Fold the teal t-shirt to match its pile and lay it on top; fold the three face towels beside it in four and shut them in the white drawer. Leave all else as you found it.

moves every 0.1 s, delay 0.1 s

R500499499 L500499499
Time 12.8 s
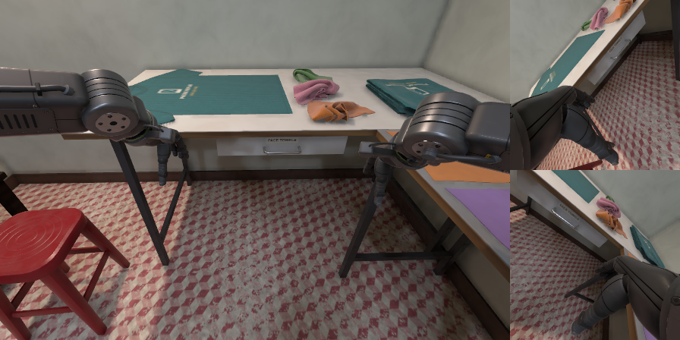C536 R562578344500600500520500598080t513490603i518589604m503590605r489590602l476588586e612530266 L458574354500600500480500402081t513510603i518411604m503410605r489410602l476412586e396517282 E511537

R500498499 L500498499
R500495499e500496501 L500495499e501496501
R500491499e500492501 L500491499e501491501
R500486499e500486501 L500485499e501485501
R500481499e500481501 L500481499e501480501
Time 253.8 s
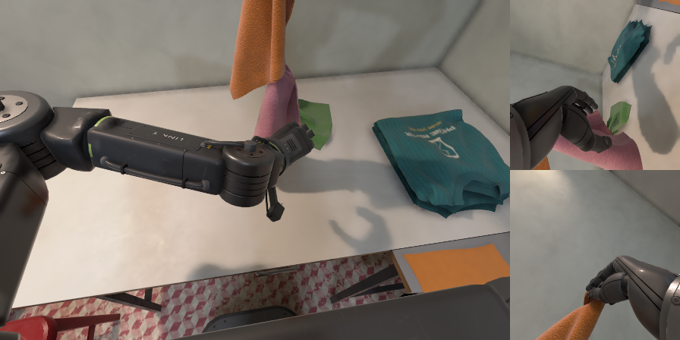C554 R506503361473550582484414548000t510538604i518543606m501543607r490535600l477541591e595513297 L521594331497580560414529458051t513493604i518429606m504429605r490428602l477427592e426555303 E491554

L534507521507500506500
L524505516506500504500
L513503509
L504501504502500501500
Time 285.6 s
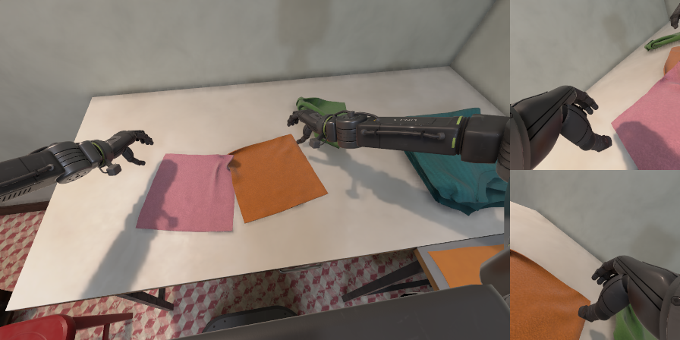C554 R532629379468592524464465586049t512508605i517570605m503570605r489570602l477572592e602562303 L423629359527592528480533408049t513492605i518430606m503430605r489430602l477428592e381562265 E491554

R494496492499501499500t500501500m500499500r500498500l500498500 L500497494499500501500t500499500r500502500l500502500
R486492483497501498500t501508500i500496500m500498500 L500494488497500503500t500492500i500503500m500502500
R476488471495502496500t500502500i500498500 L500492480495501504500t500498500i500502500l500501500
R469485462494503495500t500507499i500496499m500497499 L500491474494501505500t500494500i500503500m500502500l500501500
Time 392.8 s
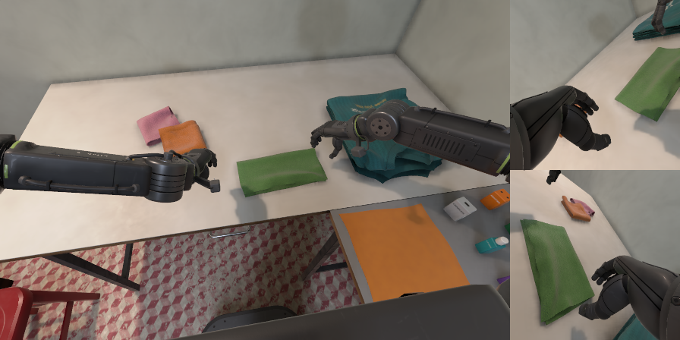C554 R550628360496600504428494569044t513511605i517568605m504568605r489568602l477570592e615565288 L473624337512598513491514401045t513489604i517432606m503432605r489432602l477430592e399553289 E491554

L500500499
hold
hold
hold
R499499499500497499500t500502500r500499500l500499500 L495499497e497496498
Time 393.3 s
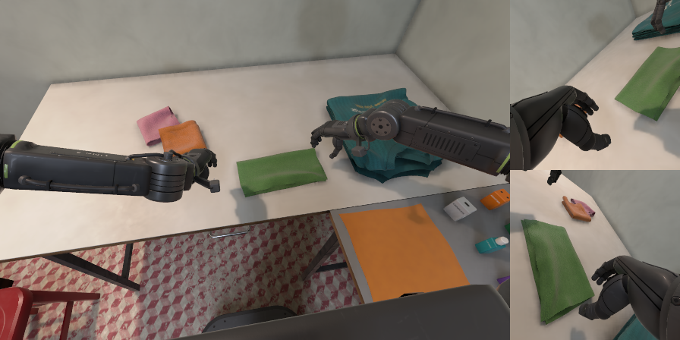C554 R550628360496600504427494568044t513511605i517568605m504568605r489568602l477570592e615565288 L473624337512598513491514401045t513489604i517432606m503432605r489432602l477430592e399553289 E491554

R499499499500493499500t500501500i500499501m500499501 L489498494e492496493
R498500500500488498500 L482497490501500499500e484496486
R497500500500484498500i500499500m500499500 L476496487e478498479
R497501500500482497500 L473496485502501498500e476498475
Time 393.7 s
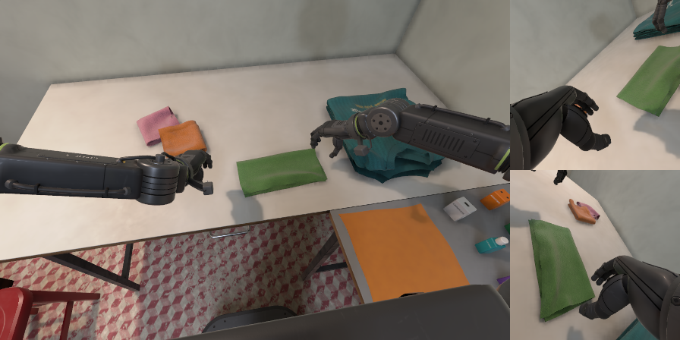C554 R550628361497600503421496561043t513512605i517567606m504567606r489567602l477569592e614565288 L469624335513598514491515402045t513489604i517432606m503432605r489432602l477430592e396552287 E491554

R497501499501481497500 L471496485502501498500
R498502499501481497500 L471497485503501498500
R498503499501481498500 L472497485
R499504499501481498500 L472498485503500499500
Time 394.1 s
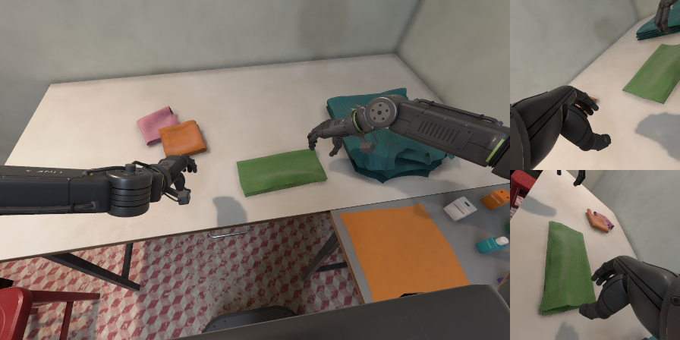C554 R550629361500600504410498543042t513512605i517567605m504567605r489567602l477569592e612567291 L460622331515598516490518402045t513489604i517432606m503432605r489432602l477430592e388551277 E491554

R499506499501481498500 L472498485504500499500
R498506499502481498500 L472498484504500499500
R498507499502481499500 L473498484504501499500e482507461
R498508499502481499500 L473499484504500499500e483507460
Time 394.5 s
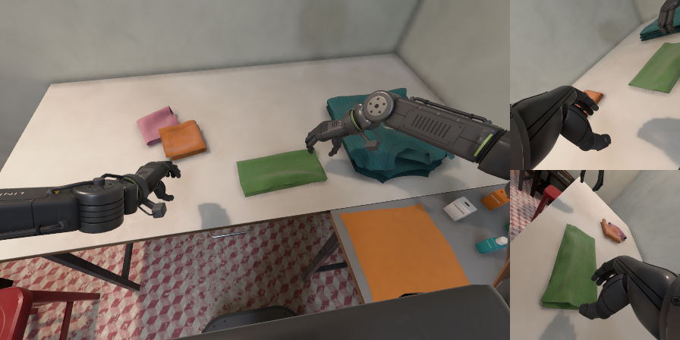C554 R549631361501600505402500521042t513512605i517567605m504567605r489567602l477569592e609569294 L450622326516597520490522403045t513489604i517432606m503432605r489432602l477430592e380553265 E491554

R499510499502481499500 L472500485504500499500
R499518498502481500500e486509511 L473500485504500500500
R499526498502482500500 L473500485505500500500
R500529498501484500500 L478500486504500500500
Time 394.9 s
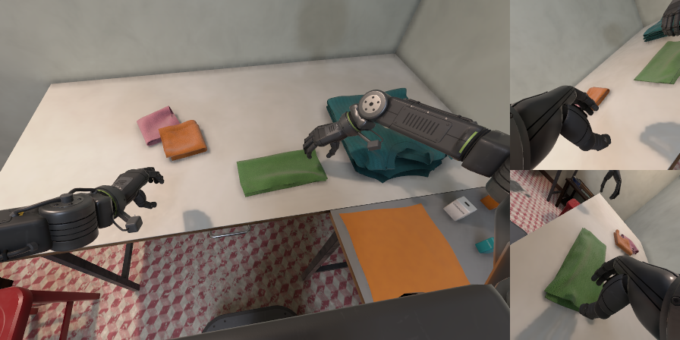C554 R549636361500600507400500499042t513512605i517567605m504567605r489567602l477569592e606572297 L441622321517595525490527404045t513489604i517432606m503432605r489432602l477430592e375555251 E491554

R500526498501487500500 L483500489504500500500
R500517498 L490499493
hold
hold
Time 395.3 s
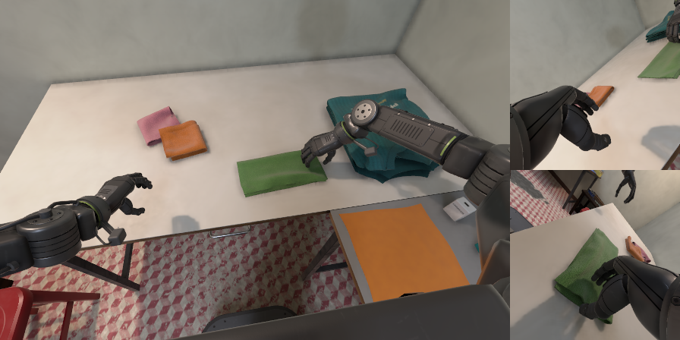C554 R549644361499600508401500485042t513512605i517567605m504567605r489567602l477569592e601576299 L436622318517594529490531405045t513489604i517432606m503432605r489432602l477430592e373555242 E491554

L500500499
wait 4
R501500500 L501499500
hold
R501500500
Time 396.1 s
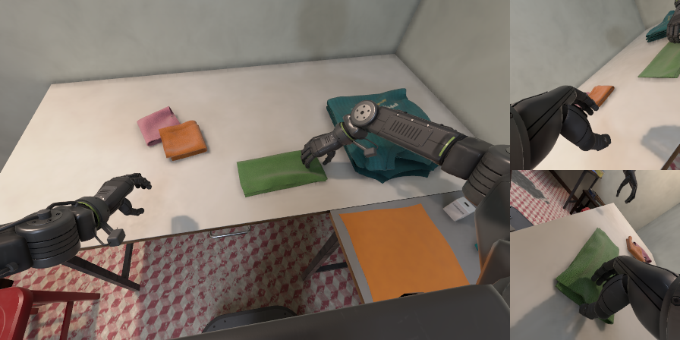C554 R549644361499600508401500485042t513512605i517567605m504567605r489567602l477569592e601576300 L436622318517594529490531405045t513489604i517432606m503432605r489432602l477430592e372555241 E491554

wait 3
R500500499
R500501499
R500502499
R500503500
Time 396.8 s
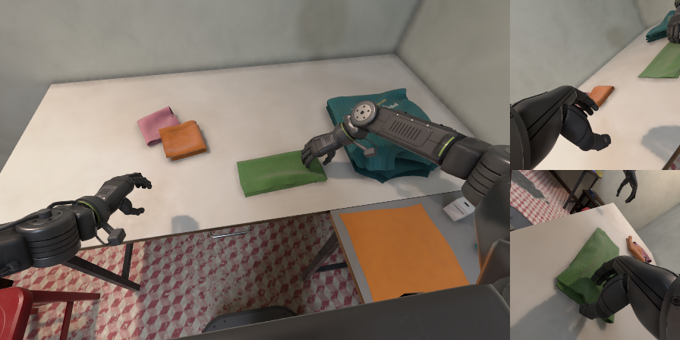C554 R549645361499600508401500485042t513512605i517567605m504567605r489567602l477569592e600577300 L436622318517594529490531405045t513489604i517432606m503432605r489432602l477430592e372555241 E491554

R500503500
R500503500
R500503499
R500503499
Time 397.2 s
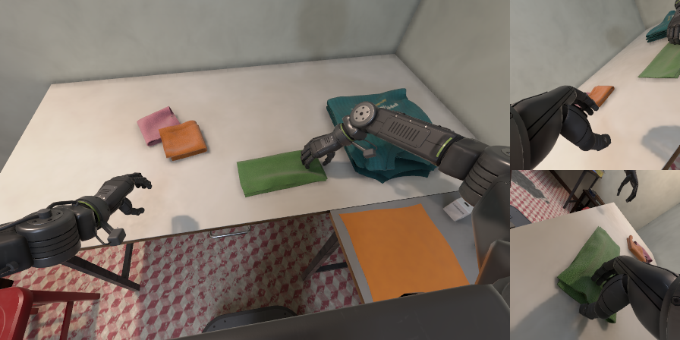C554 R549646361499600508401500485042t513512605i517567605m504567605r489567602l477569592e600577300 L436622318517594529490531405045t513489604i517432606m503432605r489432602l477430592e372555241 E491554

L501500499
hold
Ri500500501
Rm499501501
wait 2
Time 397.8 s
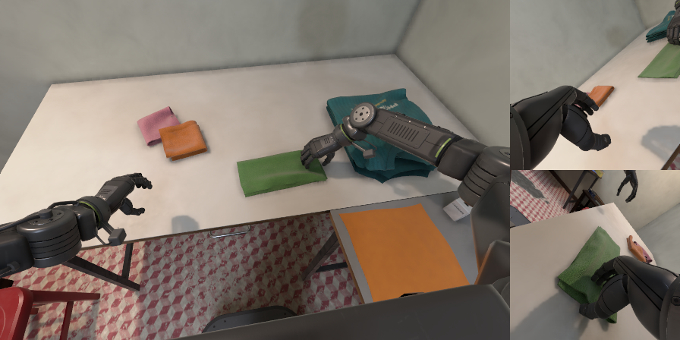C554 R549646361498600508401499485042t513512605i517566606m503567606r489567602l477569592e600578300 L436622319517594529490531405045t513489604i517432606m503432605r489432602l477430592e373556242 E491554

hold
Rt500501500i501498500m500499500r500499500l500498500
Rt500505500i500495500m500494500r500495500l500494500
Rl500494500
Rt500505500i500494500m500494500r500495500l500494500
Rt500505500i500494500m500494500r500496500l500494500
Rt500505500i500494500m500494500r500496500l500494500
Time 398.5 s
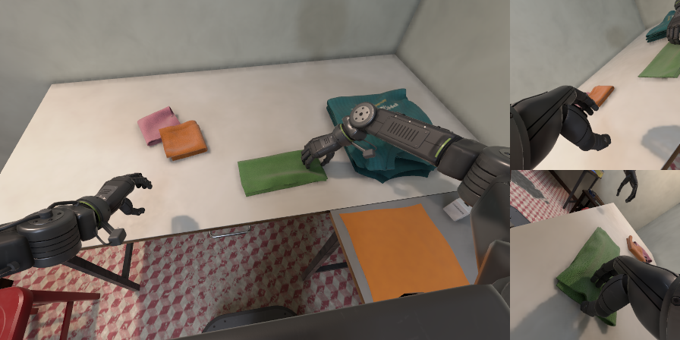C554 R549646361498600508401499485033t513516605i517563606m503562606r489562602l477563592e600578300 L436622319517594529490531405045t513489604i517432606m503432605r489432602l477430592e373555242 E491554

Rt500505500i500494500m500494500r500496500l500495500
Rt500506499i500493499m500493499r500496500l500495500
Rt500506499i500493499m500493499r500496500l500495500
Rt500505500i500494500m500494500r500496500l500495500
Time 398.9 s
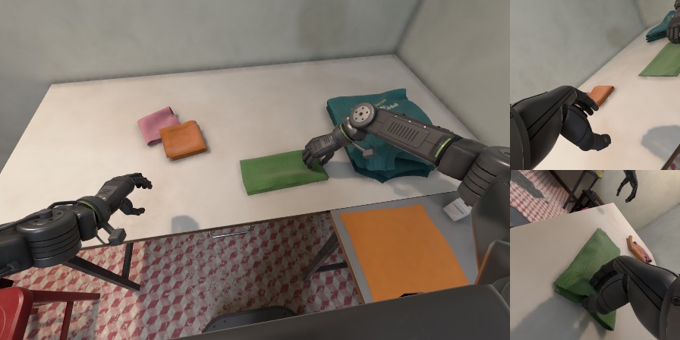C554 R549646361498600508401499485021t513522605i517557605m503555606r489557602l477556592e600578300 L436622319517594529490531405045t513489604i517432606m503432605r489432602l477430592e373555242 E491554

Rm500495500r500496500l500495500
Rt500504500i500496500m500495500r500496500l500495500
Rt500505500i501495500m500494500r500496500l500495500
Rt500506500i501495500m500494500r500496500l500495500
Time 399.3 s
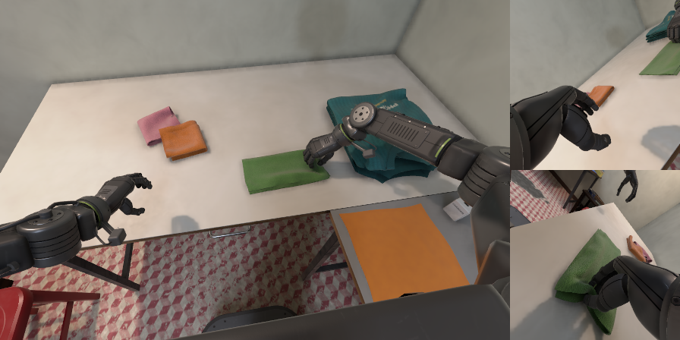C554 R549646361498600508401500485010t513527605i517551605m503549606r489552602l477549592e600578300 L436622319517594529490531405045t513489604i517432606m503432605r489432602l477430592e373555242 E491554

Rt500506500i500495500m500493499r500496500l500495500
Rt500508499i500494500m500493499r500496500l500495500
Rt500504499i500494500m501498499r500496500l500495500
Ri500492498r500495500
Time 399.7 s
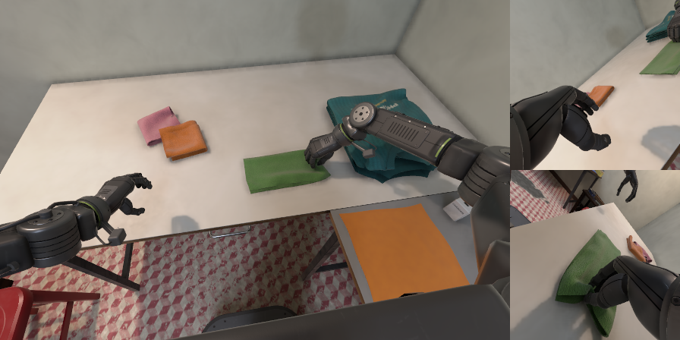C554 R549646361498600509401500485005t512528606i518547606m502545607r489547602l477543592e600578300 L436622319517594529490531405045t513489604i517432606m503432605r489432602l477430592e373556242 E491554

R502503499t501515495m501494497r500492500
Rt503528490i499488495m501490496
Rt505537482i498483491m501488494
Rt505537482
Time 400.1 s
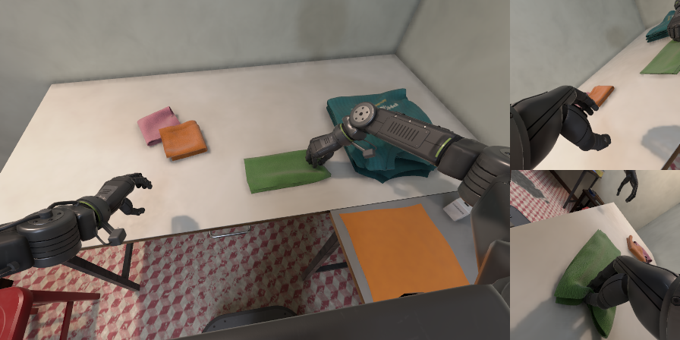C554 R549646361498600509401500485003t512528606i518543606m504544606r489540602l477540592e600577300 L436622319517594529490531405045t513489604i517432606m503432605r489432602l477430592e373555242 E491554

Rt504537481m499487493
Ri498482491m497487494
hold
Ri498481491
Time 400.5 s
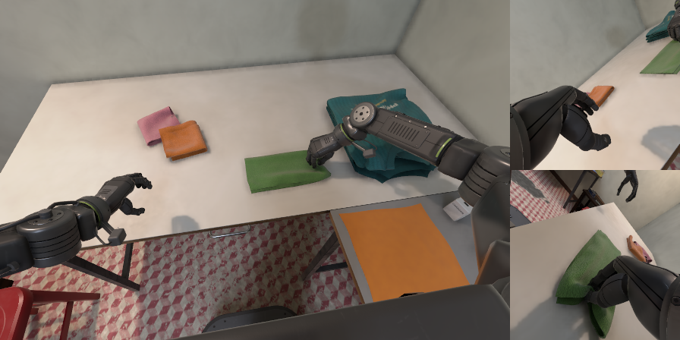C554 R549646361499600509401500485002t513530605i518545606m506544607r489538602l477540592e600577300 L436622319517594529490531405045t513489604i517432606m503432605r489432602l477430592e373555242 E491554

R500502499
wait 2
R499496498500500499500
R496489497501499498500
R491479496501499497500
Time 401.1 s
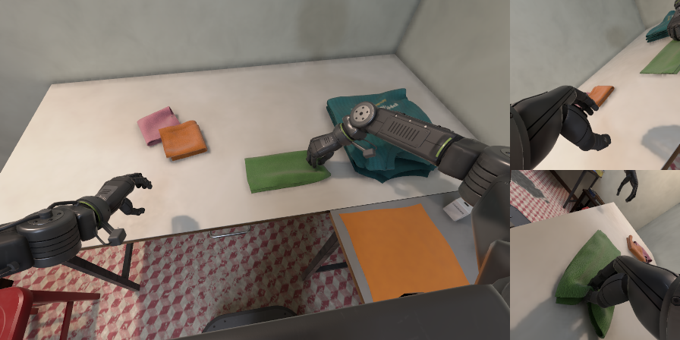C554 R549646361499600509401500485002t513529606i518544606m507544607r489538602l477540592e600577300 L436622319517594529490531405045t513489604i517432606m503432605r489432602l477430592e373555242 E491554

R487472495502500497500 L500499499
R482471494502500496500
R479474493502500495500
R475477493502500495500
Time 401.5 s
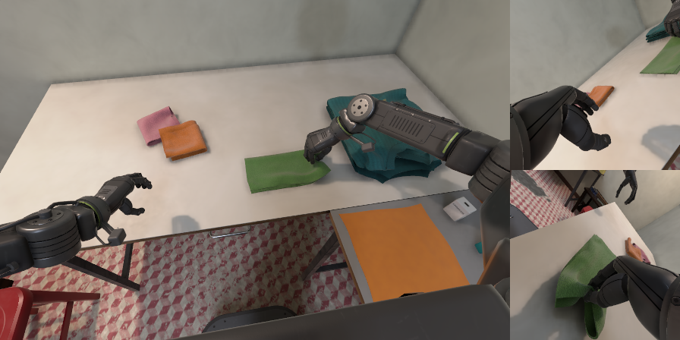C554 R545638360503599511401504484002t514529606i518544606m508544607r489538602l477540592e602573300 L436622318517594529490531405045t513489604i517432606m503432605r489432602l477430592e372555241 E491554

R471480492502500494500
R467482491503499493500
R464485491503499493500
R463489491503499492500e482490517
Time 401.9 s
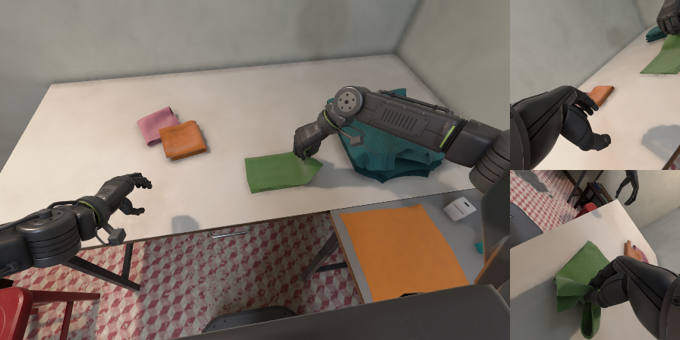C554 R536631358510599513402512485002t514529606i518544606m508544607r489538602l477540592e600570302 L436622318517594529490531405045t513489604i517432606m503432605r489432602l477430592e372555241 E491554

R463493491504500491500e479492518
R463498491504500489500
R463503490504499488500
R463509490504499487500
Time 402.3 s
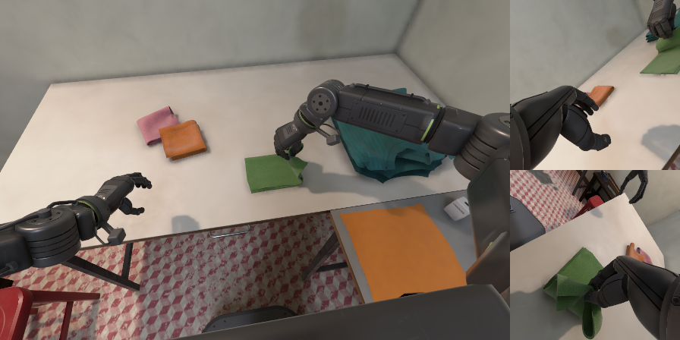C554 R524628355520596517404523485002t514529606i518544606m508544607r489538602l477540592e594567308 L436622318517594529490531405045t513489604i517432606m503432605r489432602l477430592e373555241 E491554

R464513490505499485500
R467516491505499484500
R471517492506499483500
R475518493506499482500
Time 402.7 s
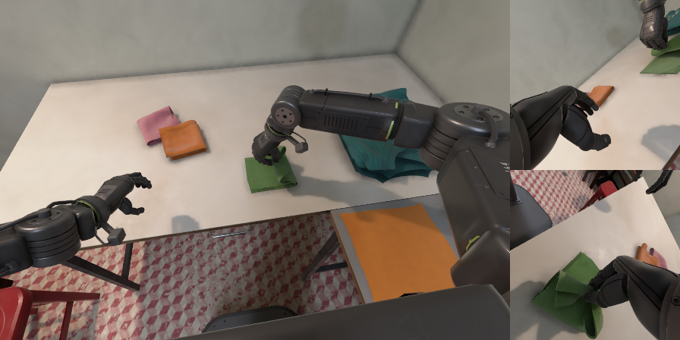C554 R512632352536591522409539485002t514529606i518543606m507544607r489538602l477540592e581568315 L436622318517594529490531405045t513489604i517432606m503432605r489432602l477430592e373555241 E491554

R479520494506498481500e451498513
R484518495505498483500e456496510
R489515496505499486500e464494507
R494509498
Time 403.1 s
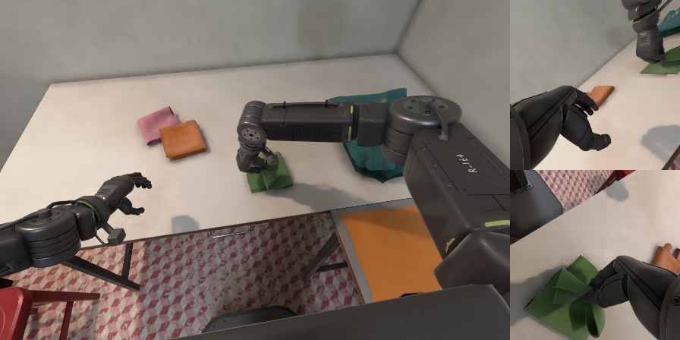C554 R505638351554580528420559487002t514529606i518543606m507543607r489538602l477540592e566568319 L436622318517594529490531405045t513489604i517432606m503432605r489432602l477430592e373555241 E491554

hold
hold
hold
hold
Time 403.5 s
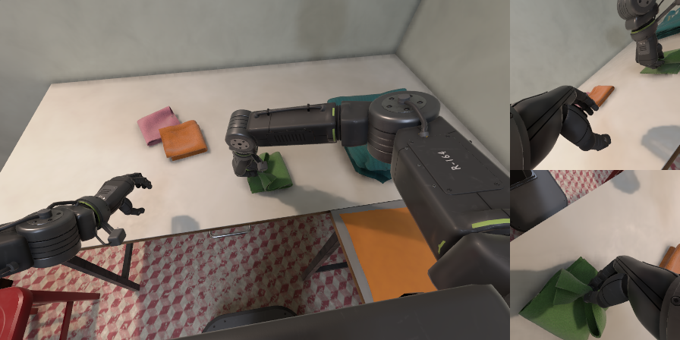C554 R504641351559575530425565488002t514529606i518543606m507543607r489538602l477540592e561567320 L436622318517594529490531405045t513489604i517432606m503432605r489432602l477430592e373555241 E491554

hold
R500497499500499502500t503533484i498486493m497490494r500502501l499502500
R499495499499499505500t500515494i499500499m496501498r499509501l497510502
R497495498498500509500t499494498i501515500m497515499r499523502l499522501
R495496498498501512500t499485499i500519500m499518499r500520500l501522500
